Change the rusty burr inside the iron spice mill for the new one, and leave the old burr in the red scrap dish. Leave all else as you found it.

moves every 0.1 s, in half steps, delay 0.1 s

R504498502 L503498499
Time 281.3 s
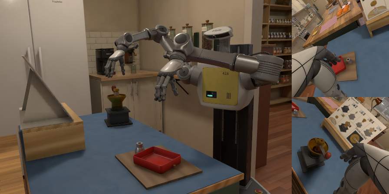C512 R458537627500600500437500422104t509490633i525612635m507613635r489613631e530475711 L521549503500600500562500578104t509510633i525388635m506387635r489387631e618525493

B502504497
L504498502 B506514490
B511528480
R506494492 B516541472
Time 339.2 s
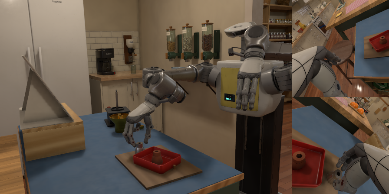C512 R492587472500600501408500461033t515526634i526575635m507575635r489544571e509539572 L581548452500600500550500587104t509510633i525388635m506387635r489387631e674518441

hold
Rt500501500i500499500m500499500
R499498504t501504500i500495500m500496500
Rt501508500i500492500m500492500
Rt501504500i500498500m500497500
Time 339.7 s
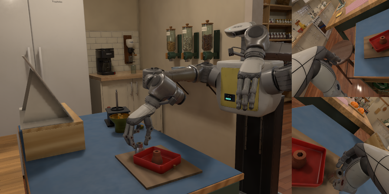C512 R492588472500600500408500461030t515527634i526574635m507574635r489544571e509539572 L581548452500600500550500587104t509510633i525388635m506387635r489387631e674518441

Rt500504499i499498499m500498499
Rt501509498i499496499m500497499r500500497
Rt501514496i499493498m499494498
Rt501510497i500495499m500496499r500500497
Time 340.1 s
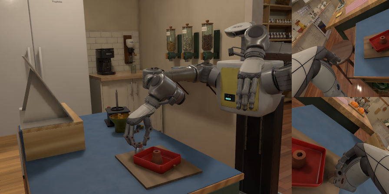C512 R492588472500600500408500461019t516534633i525569635m507569634r489544570e509539572 L581548452500600500550500587104t509510633i525388635m506387635r489387631e674518441

Rt500509498m500496499r500500497
Rt500509498m500495499r500500497
Rt500509497i499496499r500501497
Rt500511497i499495499m500494498r500501497
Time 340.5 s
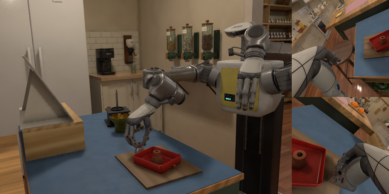C512 R492588472500600500408500461016t516535634i526567635m507568635r489544566e509539572 L581548452500600500550500587104t509510633i525388635m506387635r489387631e674518441

Rt501511497r500501497
R501492502t500511497r500501497
R501484502t501512497
R501474502t501512497m499494498r500501498
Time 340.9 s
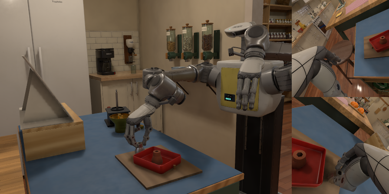C512 R492588472500600501408500461016t516535634i525567635m507567635r489545562e509539572 L581548452500600500550500587104t509510633i525388635m506387635r489387631e674518441

R501468502t501512497r500501499
R501476502t501512496
Rt500511496
R499496504t500511496i499495498m500493497
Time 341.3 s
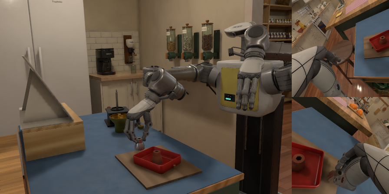C512 R492583472500600500408500461016t516536634i525567635m506568635r489546560e509537572 L581548452500600500550500587104t509510633i525388635m506387635r489387631e674518441

Rt500511496
Rt500511497
Rt500511497i499495499
R501484504t500511497
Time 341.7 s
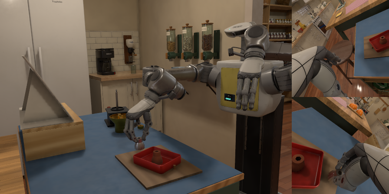C512 R492583472500600501408500461016t516535633i525567635m507567635r489546560e509537572 L581548452500600500550500587104t509510633i525388635m506387635r489387631e674518441

R500464508500502500500t500512497
R494448527500504500500t500512497e493466517
R484442558500506500500t500512496
R477444583500508500500t500512496
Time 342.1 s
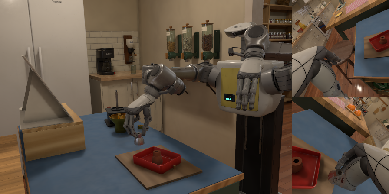C512 R491577474500600501407500463016t516535634i525567635m507567635r489546560e508533574 L581548452500600500550500587104t509510633i525388635m506387635r489387631e674519441

R472452600500508500500t500511496
R470462606500508500500t500511496
R470464606502508501500t500511496
R472464606502508499500t500511497e476480587
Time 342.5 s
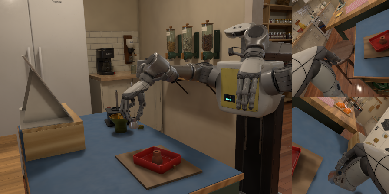C512 R486568493499600500405499468016t516535633i525567635m507567635r489546560e500528591 L581548452500600500550500587104t509510633i525388635m506387635r489387631e674519441

R472464606502508499500t500511497e481476590
R470464606500508500500t500511497e486478594
R470466606502508501500t500511497
R470464606502508501500t500511497
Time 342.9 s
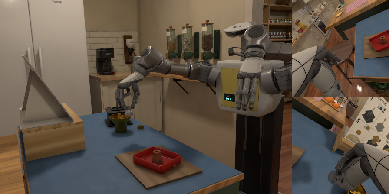C512 R480561515499600500404499473016t516535633i525567635m507567635r489546560e496523612 L581548452500600500550500587104t509510633i525388635m506387635r489387631e674519441

R472464606502508499500t500511497
R472462606502508499500t500512496
R472462605500506500500t500511496
R470464606500508500500t500511496e518478591
